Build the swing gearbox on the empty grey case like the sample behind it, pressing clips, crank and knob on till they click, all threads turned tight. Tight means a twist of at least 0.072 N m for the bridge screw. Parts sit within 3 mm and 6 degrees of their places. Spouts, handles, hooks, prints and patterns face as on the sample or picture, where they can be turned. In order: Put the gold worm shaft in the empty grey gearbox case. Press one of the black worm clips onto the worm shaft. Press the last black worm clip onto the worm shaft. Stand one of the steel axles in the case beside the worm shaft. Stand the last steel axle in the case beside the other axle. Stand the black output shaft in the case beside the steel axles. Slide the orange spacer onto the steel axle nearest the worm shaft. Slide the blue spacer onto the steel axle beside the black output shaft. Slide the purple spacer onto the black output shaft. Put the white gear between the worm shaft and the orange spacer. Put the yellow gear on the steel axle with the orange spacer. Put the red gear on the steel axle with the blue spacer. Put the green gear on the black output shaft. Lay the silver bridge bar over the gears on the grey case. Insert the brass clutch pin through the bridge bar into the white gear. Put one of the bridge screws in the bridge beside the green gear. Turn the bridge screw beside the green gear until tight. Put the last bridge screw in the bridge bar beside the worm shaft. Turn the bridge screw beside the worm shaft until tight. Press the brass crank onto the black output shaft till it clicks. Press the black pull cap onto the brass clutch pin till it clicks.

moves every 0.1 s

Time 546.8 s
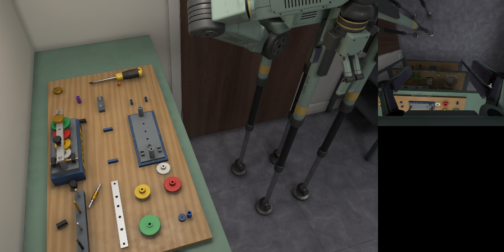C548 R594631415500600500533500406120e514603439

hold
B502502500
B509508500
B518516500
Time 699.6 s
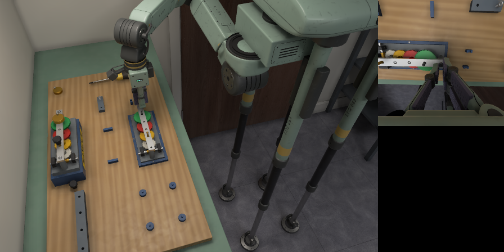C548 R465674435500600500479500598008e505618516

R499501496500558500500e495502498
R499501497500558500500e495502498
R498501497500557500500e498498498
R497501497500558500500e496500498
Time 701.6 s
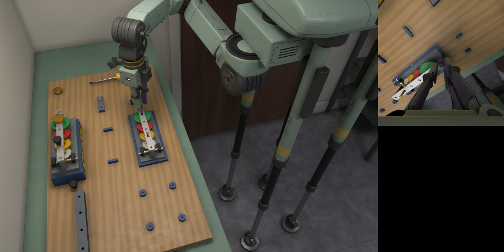C548 R463672435500600501525500597014e499627516

R501500500500438500500e501500501
R500500500500439500500e502498501
R500500501500439500500e500501500
R499500501500438499500e500500500
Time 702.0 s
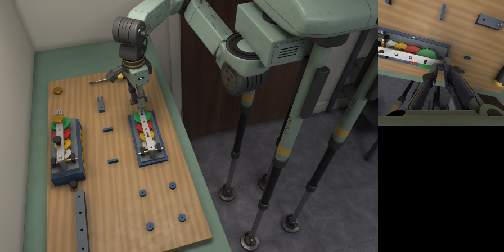C548 R464672435500600500440500580014e499627516

R499500501500439499500e500500500
R499500501500438500500e501499500
R499500500500438500500e500499500
R499500500500438500500e499501500
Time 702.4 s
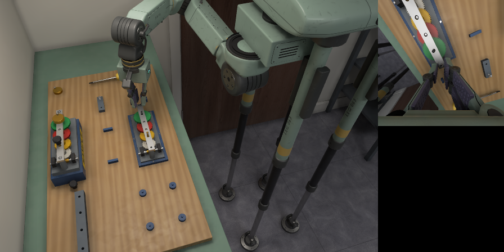C548 R463672435500600501400500503014e499627516

R499500500500438500500e500500500
R499500500500439500500e500500500
R499500500500437500500e499502500
R499500499500437500500e500497499
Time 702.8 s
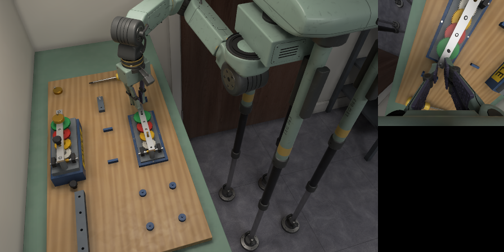C548 R463672435500600500435500424014e499628516

R499501499500437500500e499499499
R498501499500438500500e497502498
R496501498500441500500e496501497
R497500498500453500500e499496498
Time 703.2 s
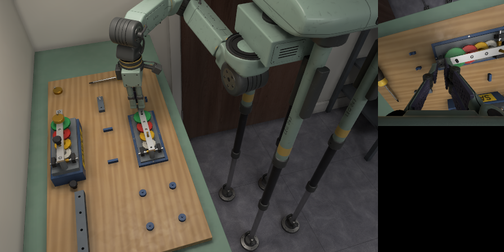C548 R462672434500600500515500401014e498628516

R499500499500468500493
R500500500500485500500
hold
hold
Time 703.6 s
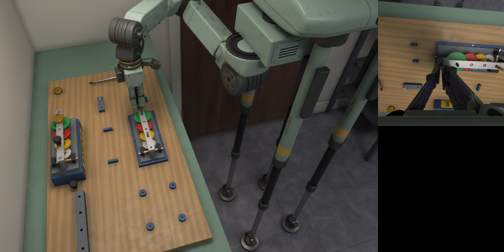C548 R461672434500600500535500406004e498628515

R500500500500504500500
R500500501500525500500e507486499
R500500503500547500500
R501499503500559500500
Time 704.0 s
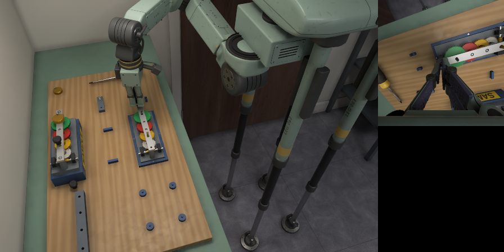C548 R461672435500600500501500400004e501623515

R501500503500561500500e511483500
R501500503500561500500e509489500
R502500503500561500500e506496501
R503500502500562500500e503501502
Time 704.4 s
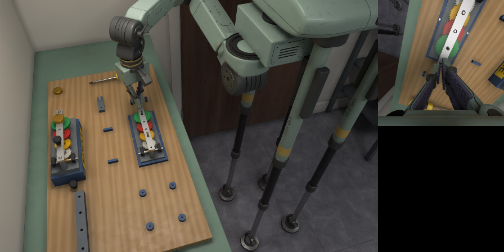C548 R462672436500600501416500445004e505617515

R503500501500561500500e504498502
R503500501500563500500e503499501
R504500500500563500500e502501501
R503500499500561501500e503496500
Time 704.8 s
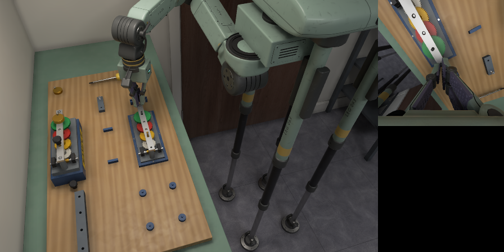C548 R464672436500600500405500531004e506617516

R503500498500563500500e501496499
R503500498500563500500e500498499
R502500497500562500500e500498499
R501500497500563500500e498499498
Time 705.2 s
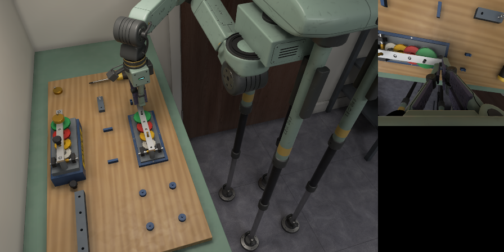C548 R465672435500600500465500594004e506616515

R501500496500561500500e496501498
R500500496500562500500e495503499
R499500497500562500500e494504498
R498500497500562500500e495503499
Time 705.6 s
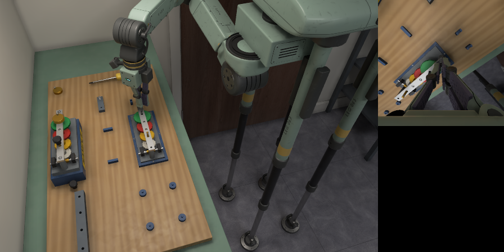C548 R464672434500600500551500586004e504617515

R498500498500561500500e495504499
R497500498500563500500e498497497
R497500499500559500500e498498497
R497500499500547500500
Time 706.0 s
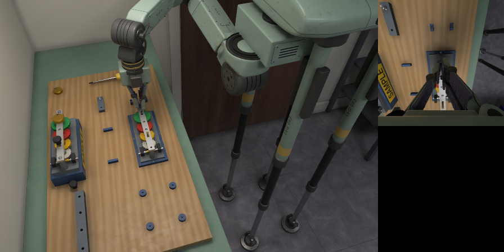C548 R463672433500600500599500516004e503616514

R498500500500530500500e503492498
R499500500500515500500
R500500500
hold
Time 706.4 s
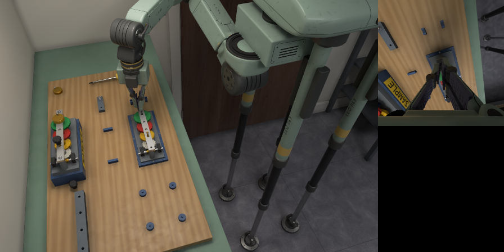C548 R463672433500600500600500497004e504614513

hold
R500500500500500500510
hold
hold
hold
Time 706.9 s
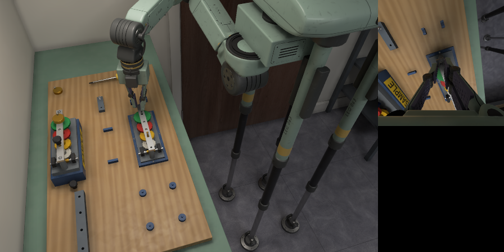C548 R463672433500600500600500496014e504614513

hold
hold
R501500501500487500500
R501499503500464500500
R501499504500448500500e489529506
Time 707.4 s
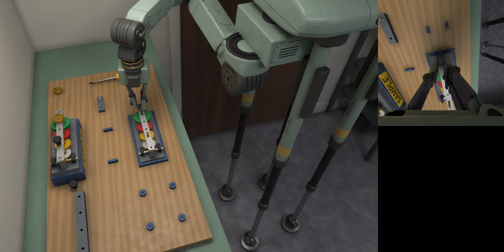C548 R463672433500600500598500519014e503617514

R500500503500442500500e486533505
R501500501500441500500e490522502
R501500501500441500500e495512501
R501500501501442500500e500499500
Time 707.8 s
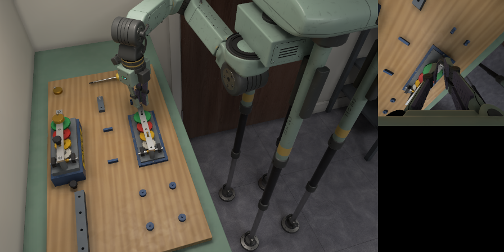C548 R463672434500600500551500586014e499627516

R500500501500441500500e499502500
R500500501500440500500e501500501
R500500501500440500500e501501501
R500500501500441500500e501501501
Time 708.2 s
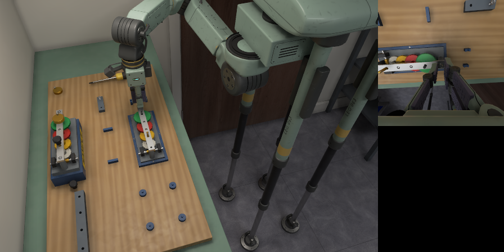C548 R464672435500600500468500595014e499627516

R499500500500440500500e502497500
R499500500500441500500e500499500
R499500501500440500500e500500500
R499500501500440500500e500501500
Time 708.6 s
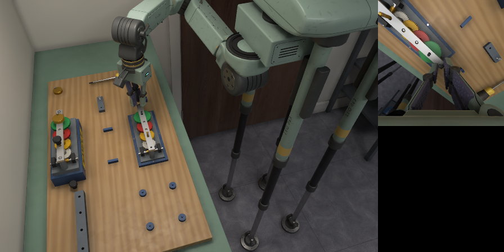C548 R463672435500600500407500537014e499627516

R499501500500441500500e499503500
R499500500500441500500e500499499
R499500500500441500500e500497498
R499500500500440500500e500498499
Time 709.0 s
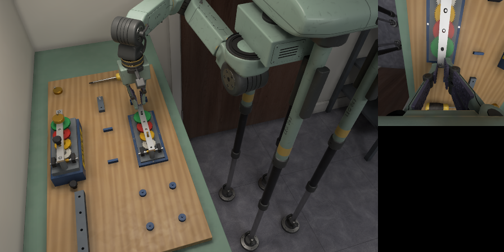C548 R463672435500600500411500454014e500627516

R500500499500441500500e500498499
R499500499500440500500e497502498
R500500499500440500500e499499499
R499500498500440500500e497501498
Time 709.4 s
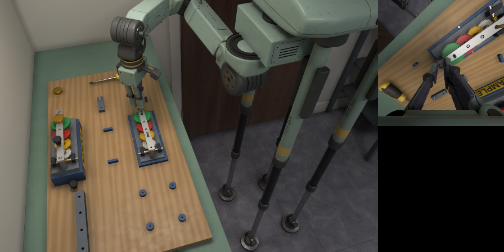C548 R463672435500600500477500403014e499627516

R497501498500441500500e496499496
R496501498500449500500
R498500499500462500500
R500500499500478500493
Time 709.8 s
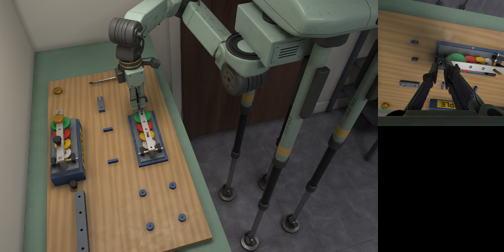C548 R462672434500600500547500412014e497630515

hold
R501500500501498500500
hold
R500500500500513500500e505489500
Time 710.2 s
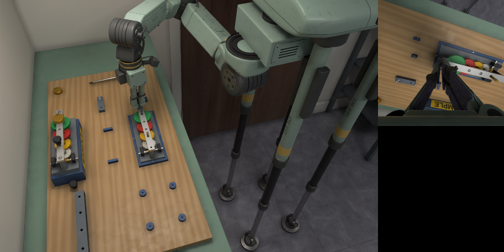C548 R462672434500600501554501416003e496631515

R499500502500537500500
R499500503500555500500
R500500503500561500500
R501500503500562500500
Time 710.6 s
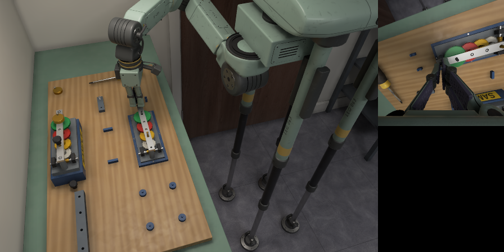C548 R462672435500600501488501401003e501621515

R501499503500562501500e512486501
R502500503500562501500e505500503
R502500503499562500500e505500502
R503500502499561500500e505499502
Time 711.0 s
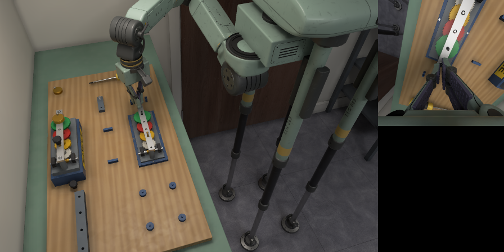C548 R462672436500600500416500446003e505617515

R504500501500563500500e502502502
R503500500500563500500e503497500
R502500499500561500500e502496499
R503500499500561500500e501498499
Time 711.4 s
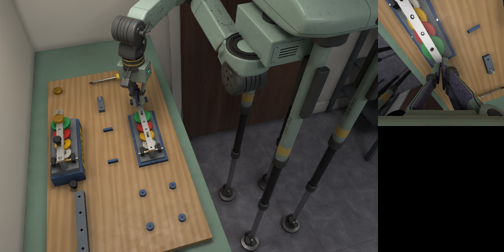C548 R463672436500600500406500533003e506616516

R503500498500562500500e501497499
R502500498500562500500e499499499
R502500497500563500500e497501499
R501500496500563500500e498499498
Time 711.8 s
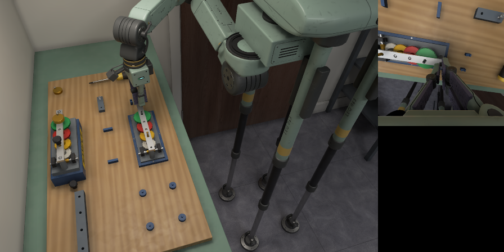C548 R464672435500600500466500594003e506616516

R500500496500563500500e498497497
R500500497500563500500e497500498
R499500497500562500500e493505499
R498500497500562500500e492508499
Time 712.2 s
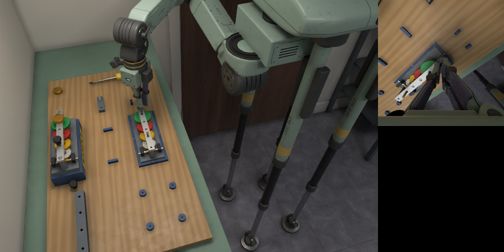C548 R464672434500600500553500585003e504616515

R497500498500562500500e496501498
R498500499500554500500e499498498
R498500499500539500500e497502499
R499500499500522500511
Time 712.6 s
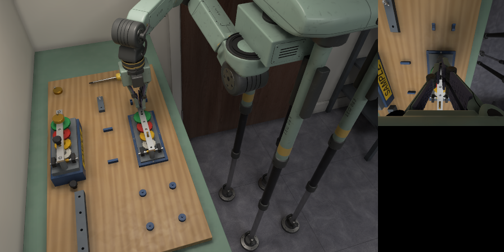C548 R464672433500600500597500526003e503617514

R499500500500510500500
hold
hold
hold
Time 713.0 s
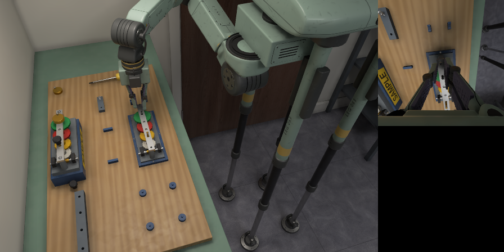C548 R463672433500600500599500517014e503617514

hold
R500500501500486500500e495510502
R500499503500463500500
R500500504500445500500
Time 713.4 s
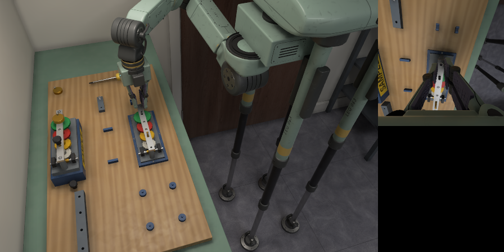C548 R463672434500600500587500550014e501621515

R501500503500439500500e493521503
R501500501500439500500e495513501
R501500501501437500500e499502500
R500500501501437500500e498503500
